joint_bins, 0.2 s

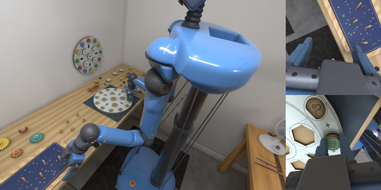R joints 9 -14 117 0 -104 60, 341 -257 42, -1 0 -100, -94 -35 0, 29. L joints 44 -7 133 -1 -94 1, 356 487 187, 36 38 -85, 72 -70 0, 94. Torso joints 774. Base. Camera 27 706 880, 17 -78 -61, -94 -32 15

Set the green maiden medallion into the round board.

128 128 125 128 132 130 45 128 128 128 128 128 128 255 128 128 128 128
